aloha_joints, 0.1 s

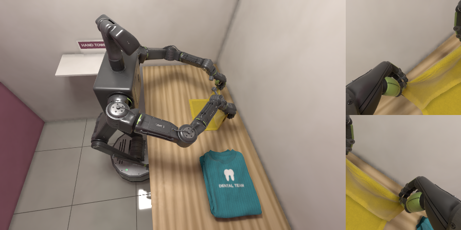R joints 78 16 -83 70 43 -59 57, 664 -21 171, 13 7 -99, 98 12 14, 0, tips 16 44 122, 22 59 126, 5 56 125, -13 50 122, -27 51 110. L joints 64 37 -61 82 42 -61 41, 657 205 173, 15 -6 -99, -99 4 -15, 0, tips 14 -47 121, 22 -58 126, 2 -55 125, -12 -50 121, -28 -52 109. Torso joints 460. Base. Camera 233 -625 1020, 7 56 -82, 100 -2 7
[1.119, 0.651, -1.061, 1.435, 0.729, -1.059, 0.715, 0.00, 0.014, -0.047, 0.121, 0.022, -0.058, 0.126, 0.002, -0.055, 0.125, -0.012, -0.050, 0.121, -0.028, -0.052, 0.109, 1.362, 0.277, -1.446, 1.225, 0.754, -1.023, 1.001, 0.00, 0.016, 0.044, 0.122, 0.022, 0.059, 0.126, 0.005, 0.056, 0.125, -0.013, 0.050, 0.122, -0.027, 0.051, 0.110, 0.460, 0.000, 0.000, 0.000]

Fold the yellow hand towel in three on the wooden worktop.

[1.112, 0.654, -1.059, 1.457, 0.692, -1.091, 0.775, 0.00, 0.021, -0.078, 0.101, 0.020, -0.034, 0.114, 0.004, -0.044, 0.119, -0.012, -0.051, 0.121, -0.028, -0.052, 0.109, 1.364, 0.268, -1.442, 1.189, 0.778, -0.982, 0.940, 0.00, 0.021, 0.079, 0.100, 0.019, 0.033, 0.114, 0.005, 0.043, 0.119, -0.013, 0.050, 0.122, -0.027, 0.051, 0.110, 0.460, 0.000, 0.000, 0.000]
